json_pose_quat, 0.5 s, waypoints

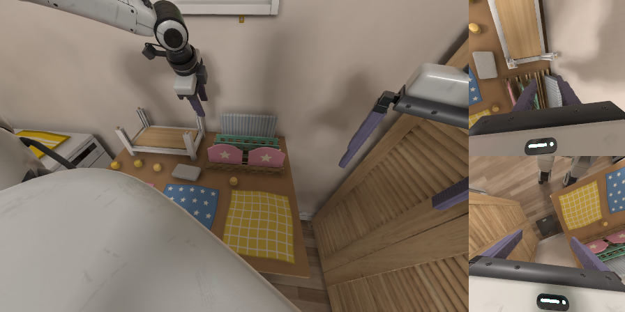R 431 -61 253, 0 0 -100, 0 100 0, 128. L 469 458 207, 40 25 -88, 74 47 47, 53. Base. Head 38 45. Camera 134 50 475, 55 43 -71, 62 -79 0
{"right": {"position": [0.431, -0.061, 0.253], "rotation": [0.001, 0.000, -1.000, -0.002], "gripper": 0.128}, "left": {"position": [0.469, 0.458, 0.207], "rotation": [0.120, 0.467, 0.850, 0.211], "gripper": 0.053}, "base": [0.000, 0.000, 0.000], "head": [0.667, 0.793]}

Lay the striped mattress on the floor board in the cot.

{"right": {"rotation": [0.002, 0.001, -1.000, -0.002]}, "left": {"position": [0.567, 0.382, 0.191], "rotation": [0.062, 0.480, 0.869, 0.102], "gripper": 0.056}}
